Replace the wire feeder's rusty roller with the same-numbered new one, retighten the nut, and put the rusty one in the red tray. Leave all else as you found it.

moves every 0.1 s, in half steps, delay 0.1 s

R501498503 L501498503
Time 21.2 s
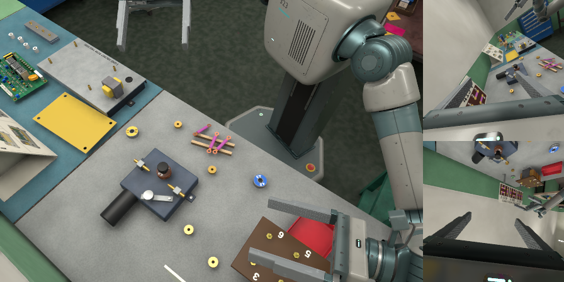C558 R469603380502524403600494500128e437646497 L525631293409521534540542581128e636675306

B501496500
B504486500
B508472500
B511459499
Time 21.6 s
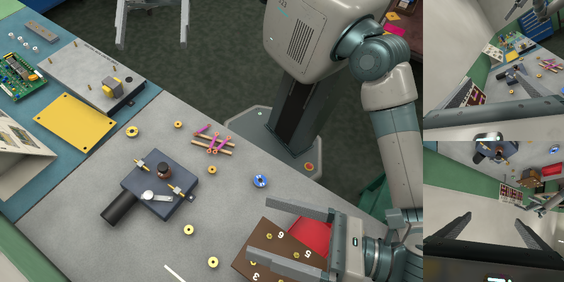C558 R466603383502524403600495500128e432646501 L521631296408521534540542582128e631675310

B513449499
B515444499
B516442499
B515444499
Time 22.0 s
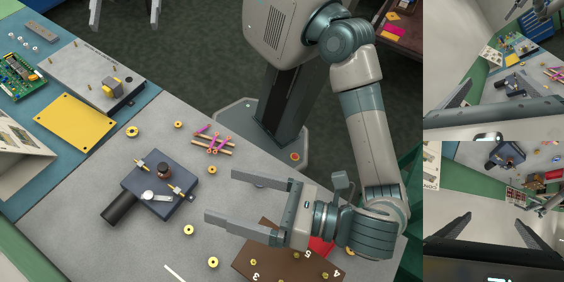C558 R443603403501524403600494500128e414646517 L498631315409522535541542581128e613675326

B514449500
L504496502 B512458500
B508469499
B504483499
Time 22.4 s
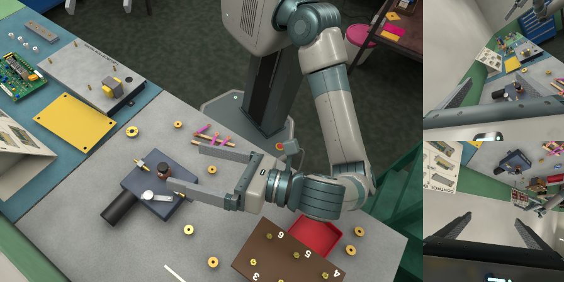C558 R430603415501524403600494500128e399646530 L485631327409522535541542581128e598675339

B501493503
B500495512
B500489526
B501480541
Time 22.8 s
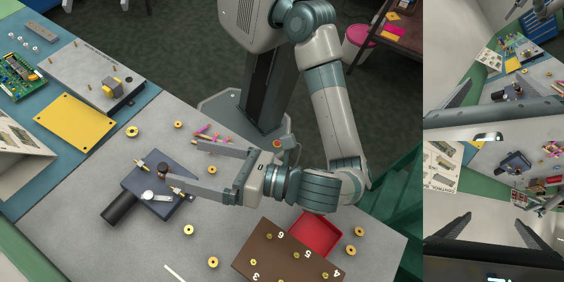C558 R433603411505524403600494504128e395646527 L491631326407521531538542583128e601675343

B502473553
B502469562
B502466569
B503465573
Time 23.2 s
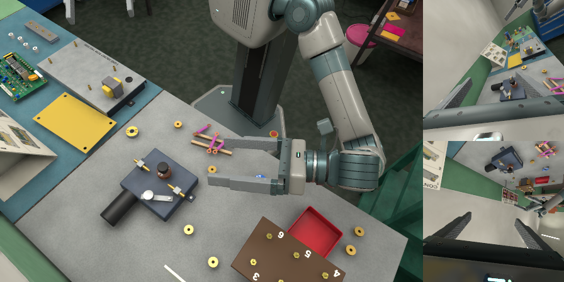C558 R439603402522524405597494522128e382646509 L512631328403522514522542588128e618675365

B503466573
B503468569
B502470563
B501474554
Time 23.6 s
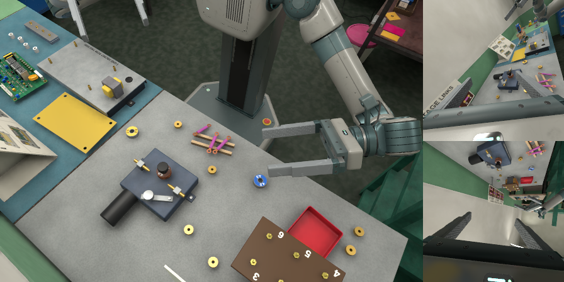C558 R450603391542524412591494541128e372646484 L536631335403521494503542591128e632675393

B501480542
B501487527
B500495513
hold
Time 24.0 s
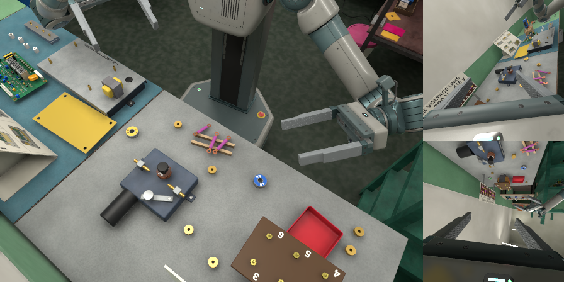C558 R455603388549524416587494549128e369646473 L546631339404522485495542591128e636675406

hold
hold
hold
hold
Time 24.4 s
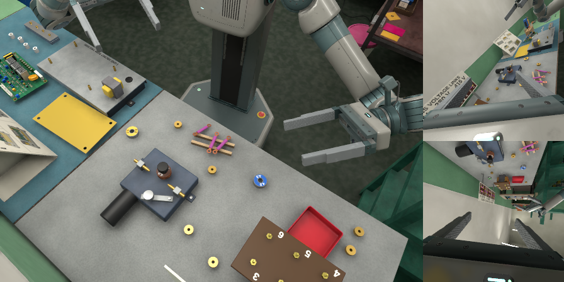C558 R455603388549524416587494549128e369646473 L547631339403521485495542591128e637675405

hold
hold
R502508496504502502460 L498500501502496499460
R504520488511504505460 L494504499505492497460
R508538473522506507460 L491512497513484494460
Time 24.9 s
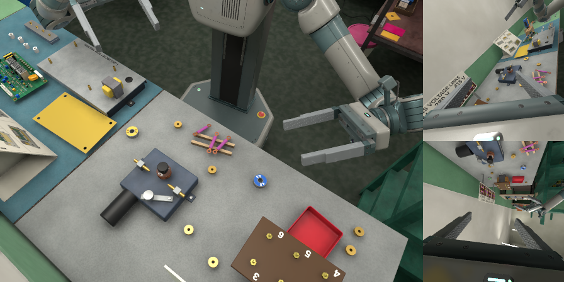C558 R456604387549525416587494549097e370646472 L546631339404522484494541591112e637674406

R512554460531508510462 L488518494518476490467
R516568453538510513500 L486524490521470488500
R516572450542512515500 L485526489521466488500
R516574450543512516500 L485526489522466490500
